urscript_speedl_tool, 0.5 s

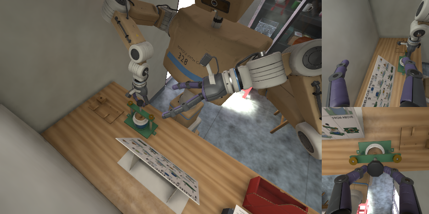R -53 660 506, 0 100 0, -75 0 66, 34, tips 0 -25 145, 0 25 146. L 64 343 281, -81 58 6, 26 26 93, 126, tips 0 75 146, 0 -74 147. Base. Camera 902, 7 81 59, 100 -9 0

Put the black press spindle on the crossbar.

speedl(in_tool([0.001, 0.000, 0.002, 0.01, 0.00, 2.19]), a=5) # right
rq_move(216) # right
set_thumb([0.000, 0.000, 0.000]) # right
set_index([0.000, 0.000, 0.000]) # right
speedl(in_tool([0.000, 0.000, 0.000, 0.00, 0.00, 0.00]), a=5) # left
rq_move(0) # left
set_thumb([0.000, 0.000, 0.000]) # left
set_index([0.000, 0.000, 0.000]) # left
set_base([0.000, 0.000, 0.000])
